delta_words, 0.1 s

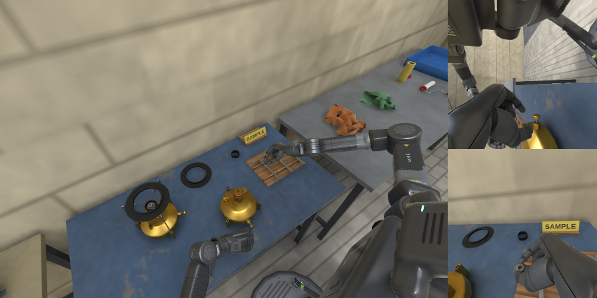R 172 812 651, -64 72 -28, -41 0 91, 4, tips 14 33 125, 16 59 126, 7 45 63, -10 43 56, -22 41 51. L 35 841 304, 18 71 69, -98 6 19, 15, tips 15 -26 124, 15 -67 125, 6 -43 74, -10 -40 66, -21 -39 60. Base. Camera 939, -4 74 67, 100 5 0

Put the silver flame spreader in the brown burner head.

R left 8 up 12 near 11 ccw 2 close 4t502509497i502491497m500500500r500500500l501500501 L right 0 tipaway 0t500499500i500501500m500500500r500500499l500500500
